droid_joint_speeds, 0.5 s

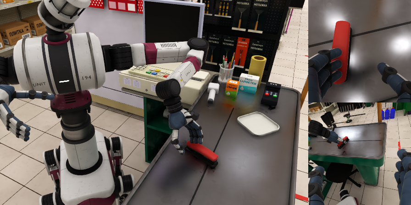R joints 157 67 48 143 -62 -19 96, 414 -77 313, 34 83 -43, 87 -45 -18, 126, tips 0 -75 145, 23 74 147, 0 74 147, -23 74 147. L joints 117 91 61 141 -128 -78 171, 436 416 70, 44 23 -87, 45 -89 -1, 64, tips 0 42 145, 23 -40 146, 0 -40 146, -23 -40 146. Torso joints 186. Camera 1092 68 742, -80 25 -55, 30 95 0

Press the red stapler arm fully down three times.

[0.00, 0.01, 0.00, 0.00, 0.00, 0.00, 0.00, 0.00, 0.000, 0.000, 0.000, 0.000, 0.000, 0.000, 0.000, 0.000, 0.000, 0.000, 0.000, 0.000, 0.11, 0.03, 0.10, 0.03, 0.17, -0.12, -0.08, 0.49, 0.000, 0.000, 0.000, 0.000, 0.000, 0.000, 0.000, 0.000, 0.000, 0.000, 0.000, 0.000, 0.000]
